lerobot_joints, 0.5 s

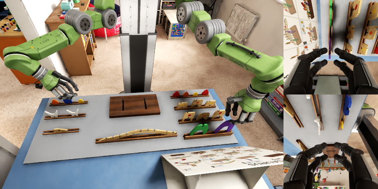R joints 42 6 82 1 151 143 -93, 451 -380 148, 1 57 -82, -100 0 0, 17, tips 18 -16 146, 18 16 146, -18 16 146, -18 -16 146. L joints 14 51 21 27 42 -122 28, 673 343 171, 0 0 -100, -100 0 0, 17, tips 18 17 147, 18 -16 146, -18 -16 146, -18 16 146. Torso joints 754. Base. Camera 987 -115 698, -67 10 -74, 11 99 4
{"right_j1.pos": 41.5, "right_j2.pos": 5.6, "right_j3.pos": 81.6, "right_j4.pos": 1.2, "right_j5.pos": 151.1, "right_j6.pos": 143.1, "right_j7.pos": -93.1, "right_grip.pos": 13, "right_thumb_x.pos": 18.4, "right_thumb_y.pos": -16.4, "right_thumb_z.pos": 146.2, "right_index_x.pos": 18.4, "right_index_y.pos": 16.3, "right_index_z.pos": 146.3, "right_middle_x.pos": -18.4, "right_middle_y.pos": 16.3, "right_middle_z.pos": 146.3, "right_ring_x.pos": -18.4, "right_ring_y.pos": -16.3, "right_ring_z.pos": 146.3, "left_j1.pos": 13.8, "left_j2.pos": 50.6, "left_j3.pos": 21.0, "left_j4.pos": 27.2, "left_j5.pos": 42.0, "left_j6.pos": -122.2, "left_j7.pos": 28.1, "left_grip.pos": 14, "left_thumb_x.pos": 18.4, "left_thumb_y.pos": 16.9, "left_thumb_z.pos": 146.6, "left_index_x.pos": 18.4, "left_index_y.pos": -16.4, "left_index_z.pos": 146.4, "left_middle_x.pos": -18.4, "left_middle_y.pos": -16.4, "left_middle_z.pos": 146.4, "left_ring_x.pos": -18.4, "left_ring_y.pos": 16.4, "left_ring_z.pos": 146.4, "t1.pos": 753.9, "forward.pos": 0.0, "left.pos": 0.0, "turn_left.pos": 0.0}

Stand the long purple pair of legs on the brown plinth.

{"right_j1.pos": 41.6, "right_j2.pos": 5.7, "right_j3.pos": 81.6, "right_j4.pos": 1.1, "right_j5.pos": 151.0, "right_j6.pos": 143.2, "right_j7.pos": -93.2, "right_grip.pos": 14, "right_thumb_x.pos": 18.4, "right_thumb_y.pos": -16.4, "right_thumb_z.pos": 146.1, "right_index_x.pos": 18.4, "right_index_y.pos": 16.4, "right_index_z.pos": 146.6, "right_middle_x.pos": -18.4, "right_middle_y.pos": 16.5, "right_middle_z.pos": 146.6, "right_ring_x.pos": -18.4, "right_ring_y.pos": -16.4, "right_ring_z.pos": 146.6, "left_j1.pos": 13.9, "left_j2.pos": 53.0, "left_j3.pos": 15.6, "left_j4.pos": 26.4, "left_j5.pos": 38.9, "left_j6.pos": -116.4, "left_j7.pos": 24.8, "left_grip.pos": 13, "left_thumb_x.pos": 18.4, "left_thumb_y.pos": 15.4, "left_thumb_z.pos": 146.6, "left_index_x.pos": 18.4, "left_index_y.pos": -15.6, "left_index_z.pos": 146.5, "left_middle_x.pos": -18.4, "left_middle_y.pos": -15.6, "left_middle_z.pos": 146.5, "left_ring_x.pos": -18.4, "left_ring_y.pos": 15.5, "left_ring_z.pos": 146.5, "t1.pos": 753.8, "forward.pos": 0.1, "left.pos": 0.1, "turn_left.pos": 0.0}
